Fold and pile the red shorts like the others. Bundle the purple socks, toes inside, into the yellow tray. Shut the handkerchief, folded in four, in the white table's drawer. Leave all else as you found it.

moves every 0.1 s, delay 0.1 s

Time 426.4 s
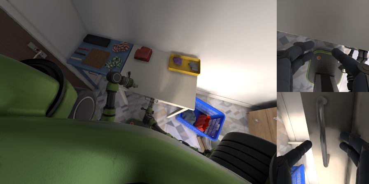C567 R538728323529521593506402520055t500470646i512542649m488541650e571652220 L489673340509596526598496483033t500526646i512476647m488476647e453651249

R499486467495501505500i500488498m500489498
R503483470492502507500i500489498m500491498
R507482472491502508500m500494499
R509480474491502509500
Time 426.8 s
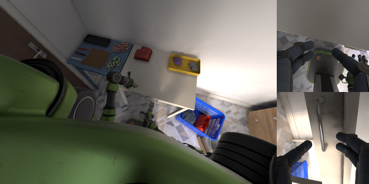C567 R538725312529526592510403524045t500470646i512532647m488532647e580650216 L489673340509596526598496483033t500526646i512476647m488476647e453651249

R512480476491502509500
R514478478491502509500
R516478481491502509500
R517477483492502509500
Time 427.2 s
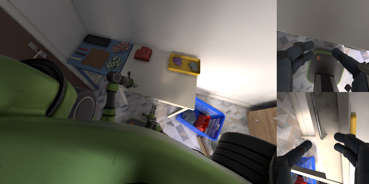C567 R541719304528538588520408534042t500470646i512529646m488529647e587646209 L489673340509596526598496483033t500526646i512476647m488476647e453651249

R518477486493503508500
R519476488494503508500
R519475489494504508500
R520474490494504508500
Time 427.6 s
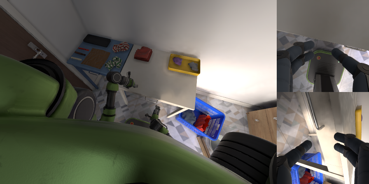C567 R546712299526549583530414541042t500470646i512529646m488529647e590642199 L489673340509596526598496483033t500526646i512476647m488476647e453651249

R520473491494504508500
R521473492494504508500
R522473492494504508500
R522473494495504507500
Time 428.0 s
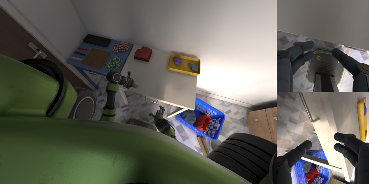C567 R553704296525557578539420545042t500470646i512529646m488529647e586638187 L489673340509596526598496483033t500526646i512476647m488476647e453651249

R521474495495504507500
R519476497496503506500
R517479498496503505500
R514483499497502504500
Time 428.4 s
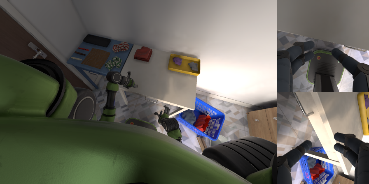C567 R560696295523563574547426548042t500470646i512529646m488529647e573635179 L489673340509596526598496483033t500526646i512476647m488476647e453651249

R511487500498502503500
R507492500499501502500
hold
hold
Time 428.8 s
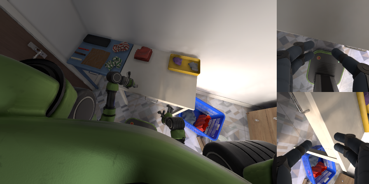C567 R563691294522566572551429549042t500470646i512529646m488529647e563635177 L489673340509596526598496483033t500526646i512476647m488476647e453651249

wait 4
R500501501
hold
hold
hold
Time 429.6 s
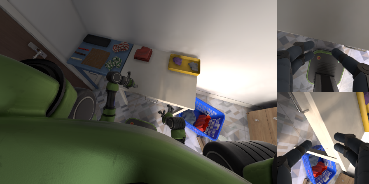C567 R564691295522566572551430549042t500470646i512529646m488529647e562635177 L489673340509596526598496483033t500526646i512476647m488476647e453651249

hold
Rt500492500i500508500m500508500 Lt500508500i500492500m500492500
R500498500t500483500i500516500m500517500 L500499499t500516500i500484500m500483500
R500497500t500476500i500523500m500524500 L500497499t500523500i500477500m500476500
R500496500t500474499i500527500m500527499 L500496499t500526500i500473500m500473500
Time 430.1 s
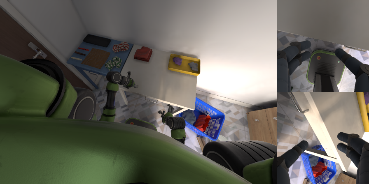C567 R564691295522566572551430549063t500459646i512539647m488539647e562635178 L489673340509596526598496483053t500536646i512466647m488466647e453651249

R500495500t500474500i500528500m500528500 L500495500t500527499i500472499m500473499
R500495501t500478499i500523499m500522499 L500495500t500527499i500473499m500477500
R500495501i500513499 L500495500t500517500
R500495501 L500495500t500510499i500490499m500489499
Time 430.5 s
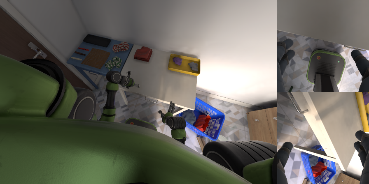C567 R564690295522566572551430549126t500428646i512572647m488571647e562636178 L489672340509596526598496483119t500569646i512432647m488434647e453652250

R500495501m500502500 L500494500t500503500
R500494501 L500494500
R500494501 L499494500
R500494501 L499494500m500499500
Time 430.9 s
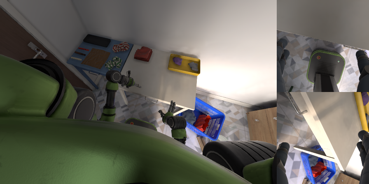C567 R564688295522566572551430549126t500425645i512574646m488574646e562636178 L490670340509596526598496483126t500575646i512426646m488427646e453652250

R500494501 L499494500
R501495501 L500494499
R501495501 L500495499
R500495500 L500495499
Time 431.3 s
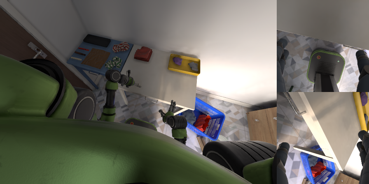C567 R564686296522566572551430549126t500425645i512574646m488574647e562636178 L489668340509596526598496483126t500575646i512426646m488426646e453652251

R500496500 L500496500
R500497500 L500497500
hold
hold
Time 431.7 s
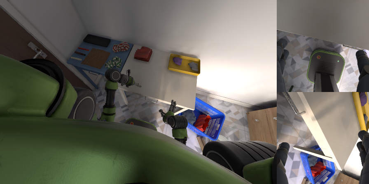C567 R564685296522566572551430549126t500425645i512574646m488574647e562636178 L489667340509596526598496483126t500575646i512426646m488426646e454652252

hold
hold
hold
hold
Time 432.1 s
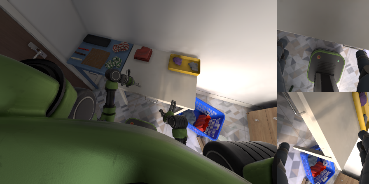C567 R564685296522566572551430549126t500425645i512574646m488574647e562636178 L489667340509596526598496483126t500575646i512426646m488426646e454652252

hold
hold
hold
hold
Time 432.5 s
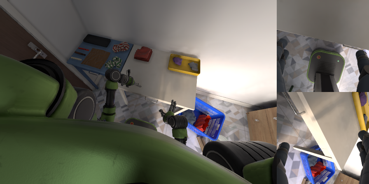C567 R564685296522566572551430549126t500425645i512574646m488574647e562636178 L489667340509596526598496483126t500575646i512426646m488426646e454652252

done
